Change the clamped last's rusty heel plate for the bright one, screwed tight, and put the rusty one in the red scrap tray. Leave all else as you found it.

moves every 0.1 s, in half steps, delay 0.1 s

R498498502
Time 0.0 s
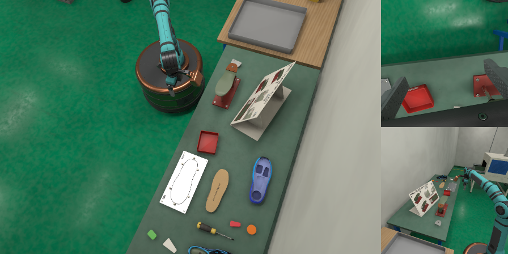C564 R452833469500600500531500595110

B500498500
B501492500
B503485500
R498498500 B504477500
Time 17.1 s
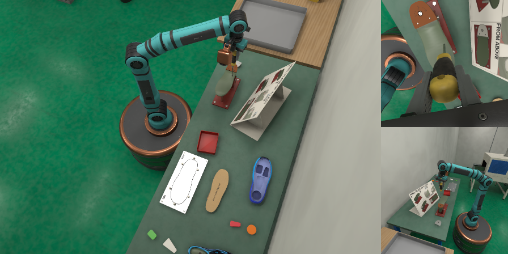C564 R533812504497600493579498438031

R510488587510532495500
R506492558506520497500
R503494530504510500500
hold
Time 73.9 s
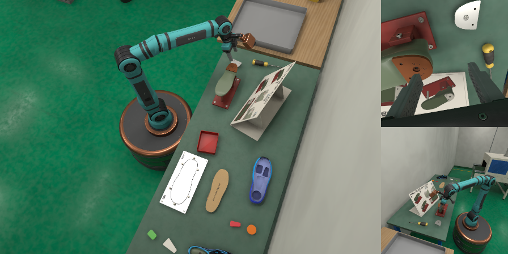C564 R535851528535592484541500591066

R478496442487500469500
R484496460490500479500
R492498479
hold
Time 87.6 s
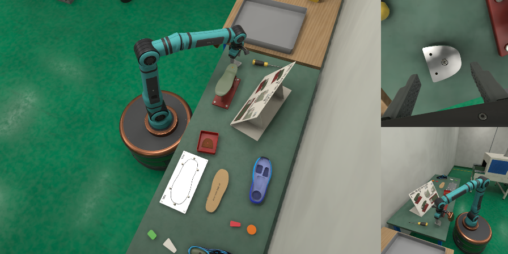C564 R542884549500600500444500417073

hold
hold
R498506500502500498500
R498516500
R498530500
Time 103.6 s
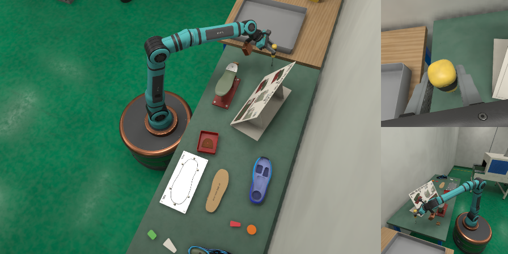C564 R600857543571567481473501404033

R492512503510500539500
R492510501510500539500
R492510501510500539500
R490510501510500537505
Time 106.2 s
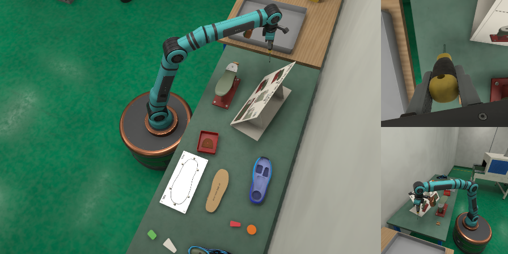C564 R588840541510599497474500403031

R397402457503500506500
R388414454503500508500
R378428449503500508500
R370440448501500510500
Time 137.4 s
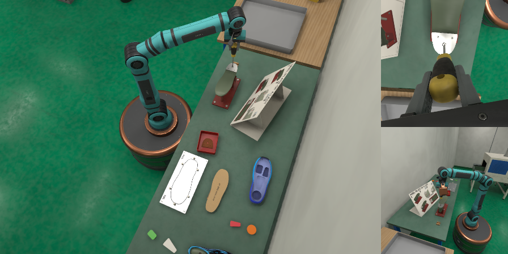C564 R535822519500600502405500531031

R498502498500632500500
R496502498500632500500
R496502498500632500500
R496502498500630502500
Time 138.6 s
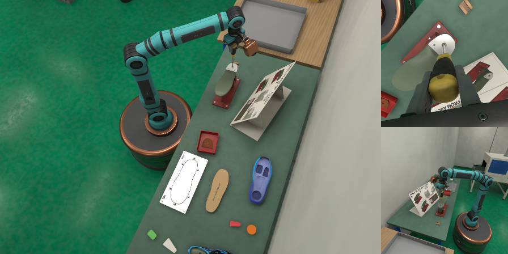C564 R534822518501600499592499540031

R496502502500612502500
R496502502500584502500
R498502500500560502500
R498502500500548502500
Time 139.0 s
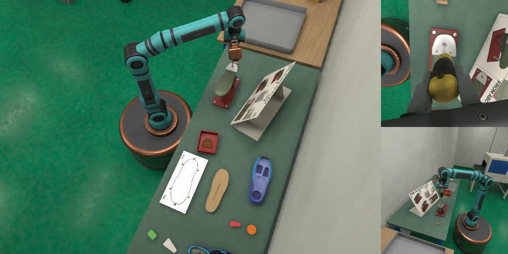C564 R534822518500600498599500484031

R498502500500544502500
R496502500500544500500
R496502500500544500500
R496502500500546500500
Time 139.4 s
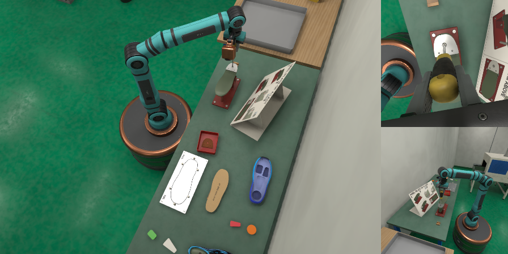C564 R534822518500600499591500458031

R498502500500546500500
R498502500500546502500
R498502500500546500500
R498502500500544500500
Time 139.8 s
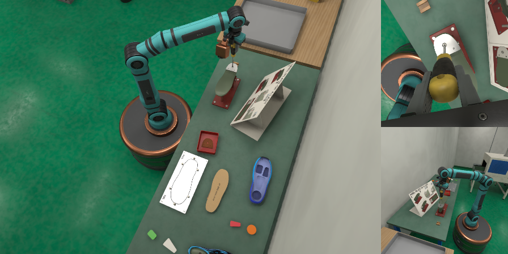C564 R534822519499600499576500435031

R496502500500546500500
R498502500500554500500
R498502500500564500500
R498496500500554500500
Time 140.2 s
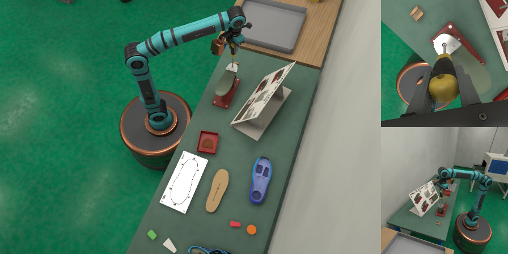C564 R534822519499600499551500414031

R498488500500532500500
R498486500500506500500
R496486498500488500500
R496492498500478500500
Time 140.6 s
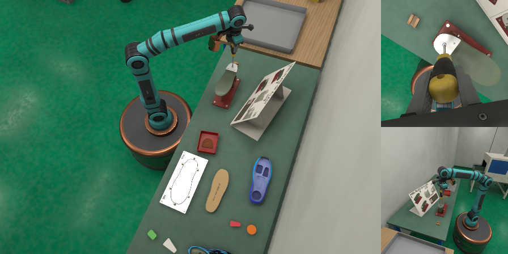C564 R534821519498600499542500409031

R496496498500474500500
R498496498500474500500
R498498500500474500500
R498496498502448500500
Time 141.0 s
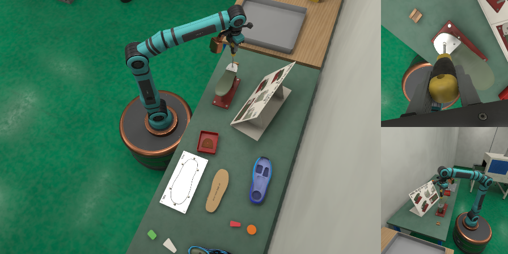C564 R534821519498600499556500417031

R498498498502412500500
R498496496500382498500
R498496498500372498500
R498496498500372498500
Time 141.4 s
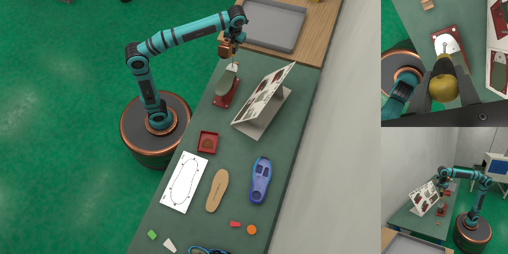C564 R534821519499600499594500467031

R500498498500372498500
R500498498500372498500
R500498498500372498500
R498496500500372500500
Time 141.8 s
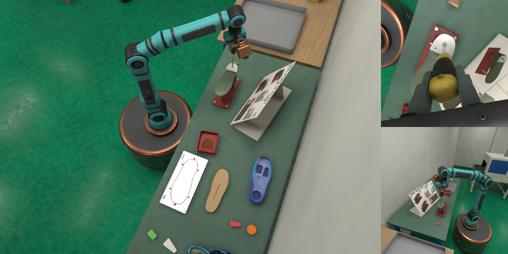C564 R535821518500600499590500544031

R498496500502372500500
R498496500502370500500
R498498500502372498500
R498498500502372498500
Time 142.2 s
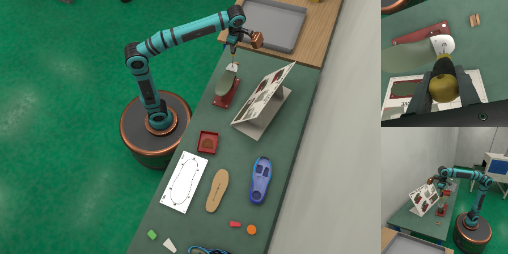C564 R535820519501600499531500595031

R498498500502372500500
R498498500500372500500
R498498500500372500500
R496496500502372500500
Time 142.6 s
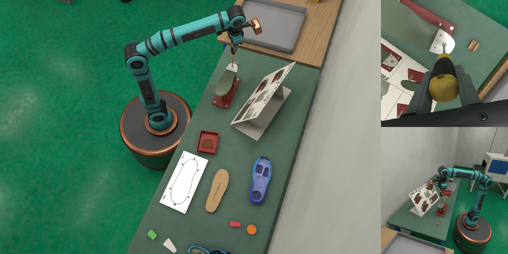C564 R535821519501600500453500588031

R496496500502370500500
R498496500502368500500
R496498500500366500500
R496498500500366500500
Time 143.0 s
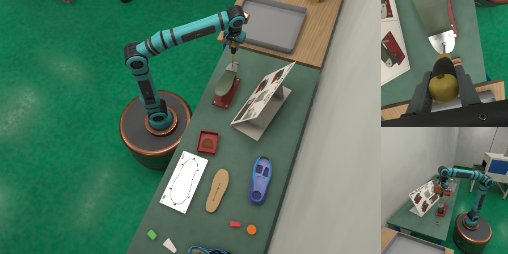C564 R535821519501600502404500526031

R496498498500370500500
R496496498500386500500
R496498498500408500500
R496506500500444500500
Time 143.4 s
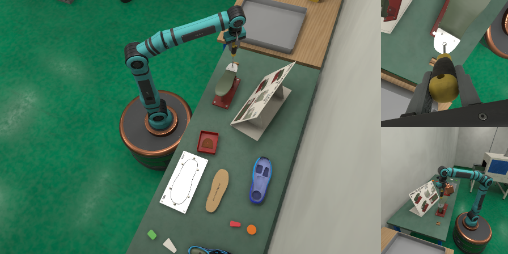C564 R534821519500600502410501456031

R498512500500474500500
R498510498
hold
R498502498
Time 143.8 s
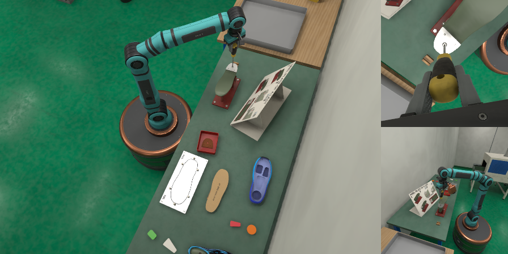C564 R534822519500600502416501446031

hold
hold
R498504500500528502500
R498504500500558502500
R498504500500592502500
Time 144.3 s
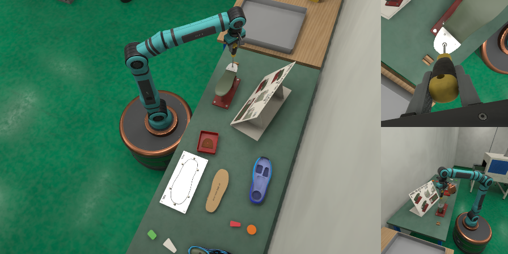C564 R534822519500600502412500453031

R498504498500616502500
R498504498500630500500
R498504498500636502500
R498504498500634502500
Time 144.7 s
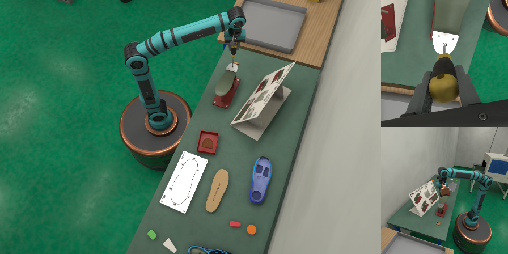C564 R535822519501600502402500521031

R498504498500634502500
R498504498500632502500
R496504498500630502500
R496504498500630502500
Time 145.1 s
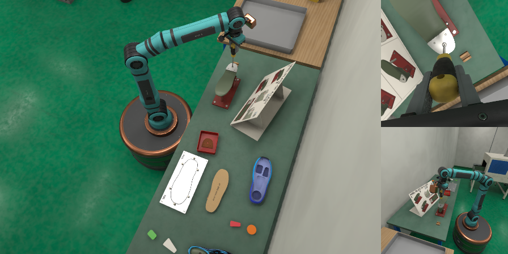C564 R535822519502600501448500586031

R496504498500630502500
R496504498500630502500
R496504500500630502500
R496504500500630502500
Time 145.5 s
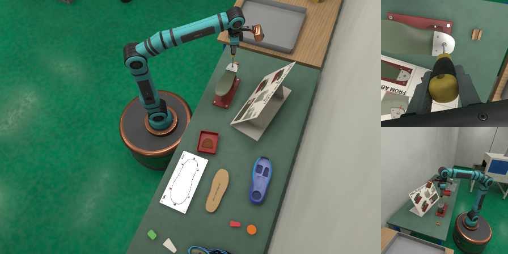C564 R535822518502600500525499597031

R496504500500630502500
R496504500500630502500
R496504500500632502500
R496504502500632502500
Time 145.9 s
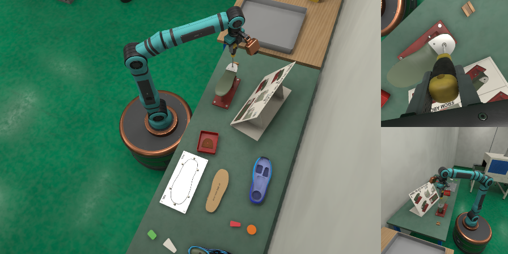C564 R534822518501600499587499549031

R496504502500612502500
R498504502500584502500
R498504500502558502500
R498504500502548502500
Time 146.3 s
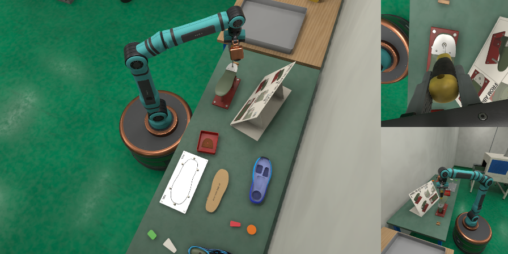C564 R534822518500600498599500488031

R496504500502546500500
R496504502500546500500
R496504502500544500500
R498504502500544500500
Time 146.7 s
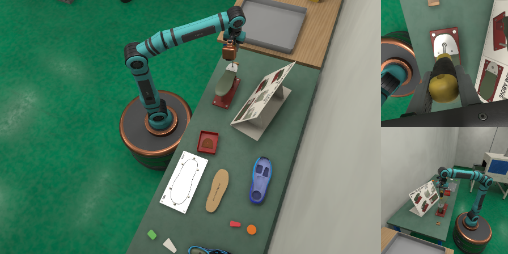C564 R534822518500600498592500461031

R498504500502544500500
R498504500502546500500
R498504500502546500500
R498504502500546500500
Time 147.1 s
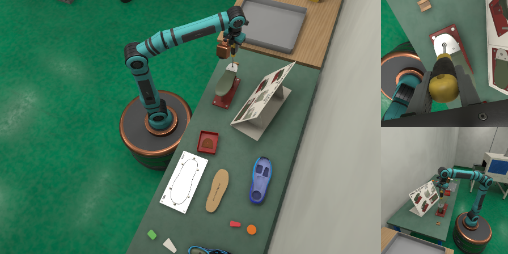C564 R534822518499600499578500438031

R498504502500544500500
R498504500500540500500
R498504500502534500500
R498504500502530500500
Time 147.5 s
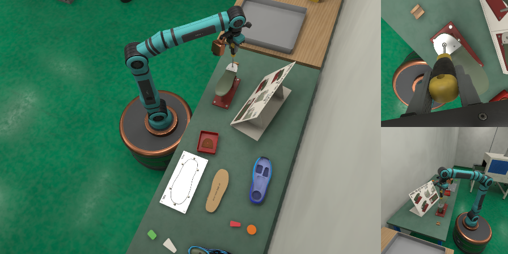C564 R534822519499600499560500420031

R498504500500528500500
R498504500500528500500
R498504500500526500500
R498498500500520500500
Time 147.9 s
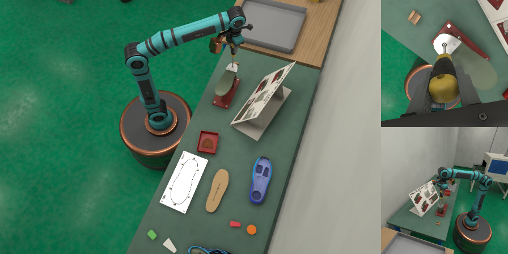C564 R534822519499600499545500411031

R498490500
R498486500500486500500
R498488500502456500500
R498492498502420500500
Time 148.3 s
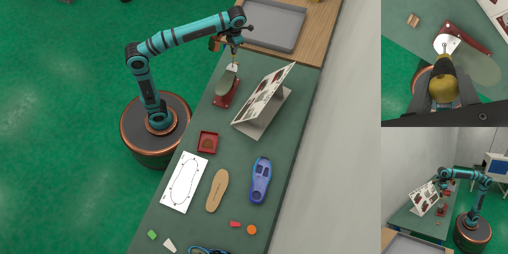C564 R534821519498600499545500411031

R498496498500392500500
R498496496500376498500
R498496498500370498500
R498498498500370498500
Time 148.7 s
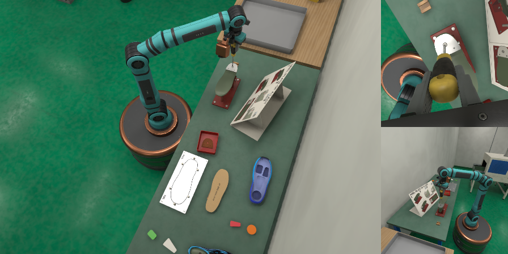C564 R534821519499600499590501457031

R498498498500372498500
R498498498500372498500
R500496498500372498500
R500496498500372500500
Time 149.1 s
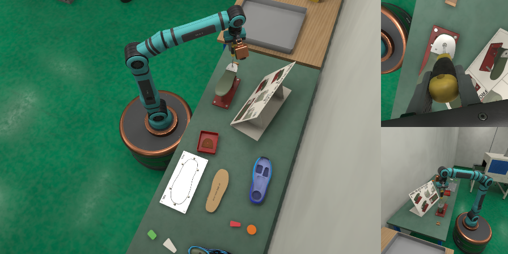C564 R534821519500600499594500535031

R500496500502372500500
R498498500502372500500
R498498500502372498500
R498498500502372498500
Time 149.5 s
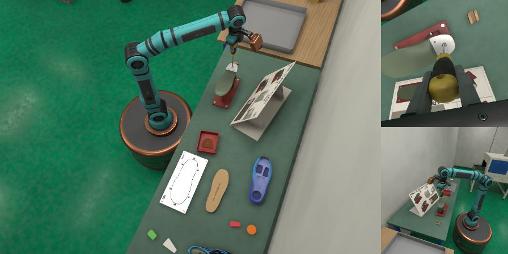C564 R535821519501600499540500592031

R498496500502372500500
R498496500500372500500
R498496500500370500500
R496498500502370500500
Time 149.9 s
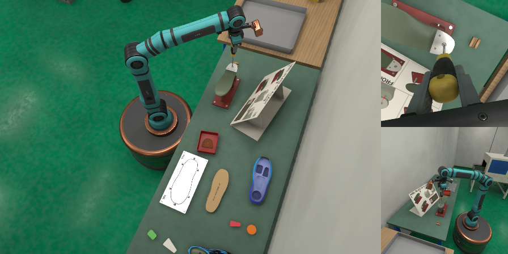C564 R535821519501600500463500593031

R496498500502370500500
R496498500502370500500
R496496500500368500500
R496496500500366500500
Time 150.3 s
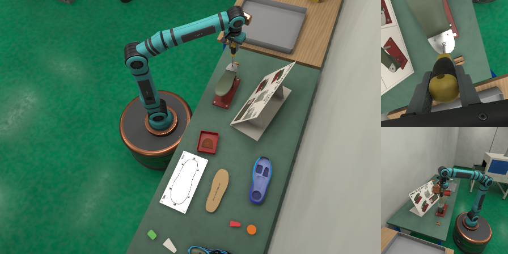C564 R535821519501600502407500537031

R496496500500368500500
R496498498500386500500
R496500498500408500500
R496506498500444502500
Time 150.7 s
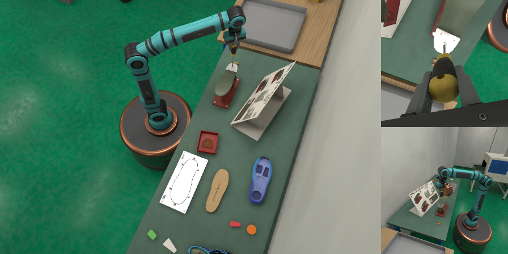C564 R534821519500600502408501462031

R498512498
R498512498
hold
hold
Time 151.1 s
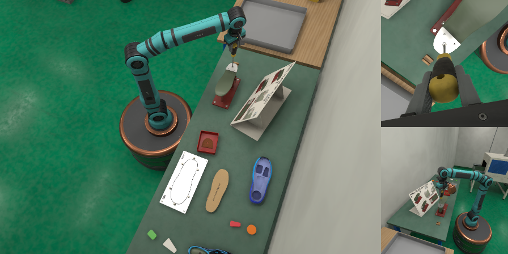C564 R534822519499600502416501446031

R498506500
hold
R498506500498506500500
R498506500500540500500
R498506498500580500500
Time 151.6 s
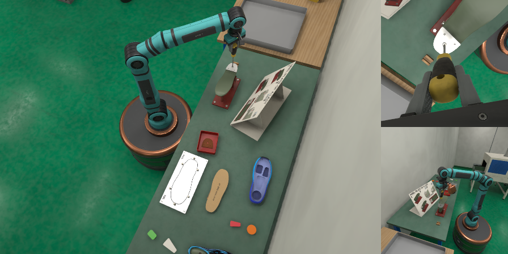C564 R534822519499600502415500448031

R500504498500608500500
R498504498500618500500
R498504498498620502500
R498504498500620502500
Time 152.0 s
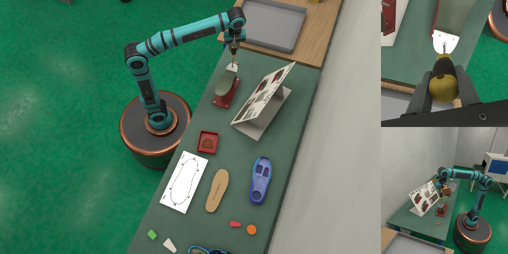C564 R535822519501600502400500509031

R498504498500618502500
R498504498500618502500
R498504498500620502500
R496504498500620502500
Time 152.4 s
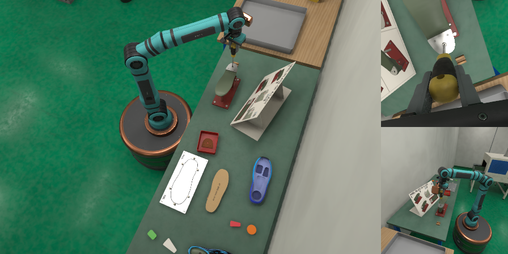C564 R535822519502600502431500573031

R496504498500620502500
R496504498500616502500
R496504500500602502500
R496504500500584502500
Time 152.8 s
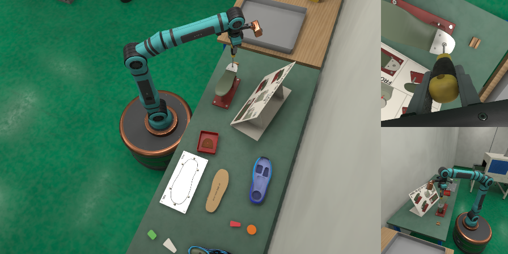C564 R535822518502600500497500600031

R496504500500574502500
R496504500500570502500
R496504500500568502500
R496504500500568502500
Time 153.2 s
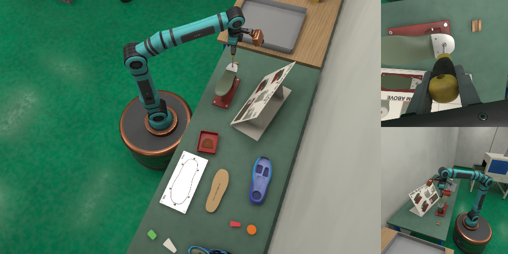C564 R535822518502600499541500591031

R498504500500568502500
R498504500500566502500
R498504500500554502500
R498504500500540502500
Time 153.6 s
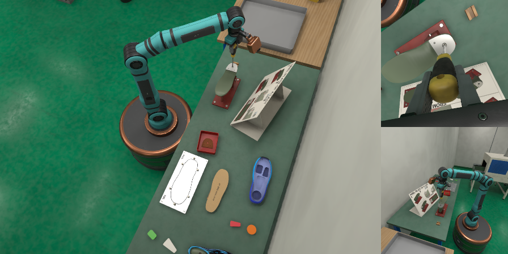C564 R534822518501600499573500568031

R498504500502530500500
R498498500500500500500
hold
hold
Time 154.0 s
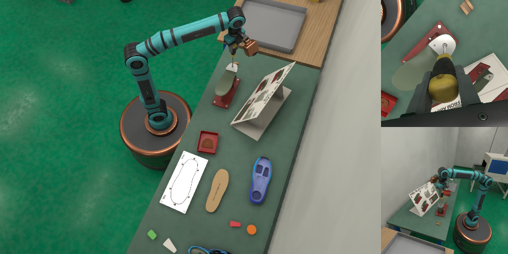C564 R534823518501600499580500561031

hold
hold
R498488498
R498480498502500498500
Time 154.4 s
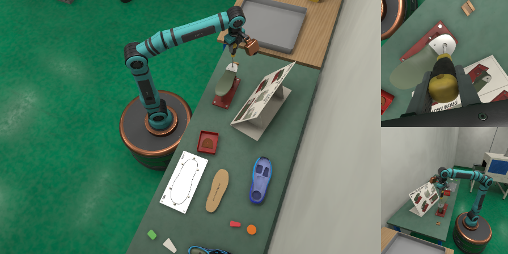C564 R534822518501600498578501562031

R496472496
R495470489500498498500
R493466471498498498500
R490462447496496496500
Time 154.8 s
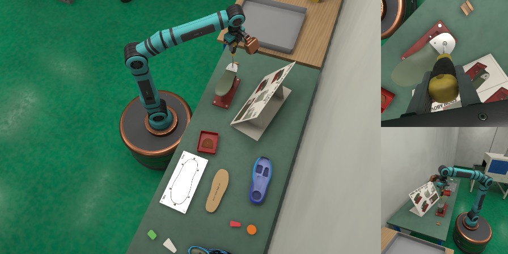C564 R534818517502600498578500563031

R485460415493496495500
R482464389491494493500
R479474367489492491500
R478486354487492489500
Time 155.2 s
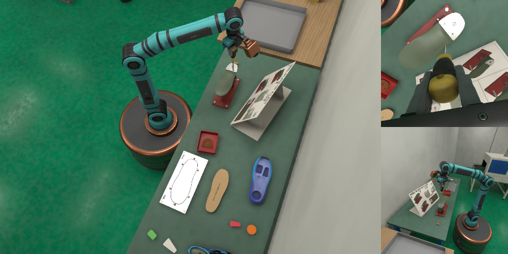C564 R532812499506600495576499566031

R475492346487490489500
R475496342487490487500
R475496342487490487500
R475498342487492487500
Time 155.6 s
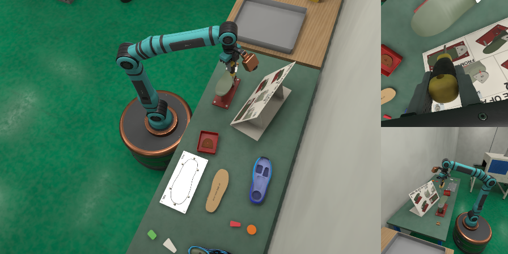C564 R528811472513598488571499570031

R477498344487492487500
R477496342487492487500
R477496344487490487500
R477496344487490487500
